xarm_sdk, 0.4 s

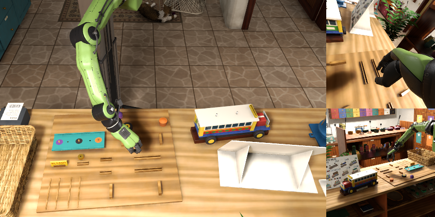R 278 -671 137, 2 21 -98, 91 -41 -7, 21, tips 15 29 124, 23 65 125, 6 65 126, -10 40 67. Base. Camera 525 -1419 1172, -12 69 -72, 98 21 4
arm.set_servo_cartesian([277.8, -670.9, 136.8, -175.8, -11.3, 64.8])
arm.set_gripper_position(190)
arm.move_thumb(15.1, 28.7, 123.9)
arm.move_index(23.5, 65.1, 125.2)
arm.move_middle(6.1, 65.2, 125.6)
arm.move_ring(-9.8, 40.2, 66.5)
base.move(0.0, 0.0, 0.0)

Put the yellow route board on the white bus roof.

arm.set_servo_cartesian([212.4, -706.6, 116.4, -174.8, -9.7, 53.2])
arm.move_thumb(15.3, 28.5, 123.9)
arm.move_index(23.4, 65.5, 125.1)
arm.move_middle(6.1, 65.6, 125.4)
arm.move_ring(-9.8, 39.9, 66.5)
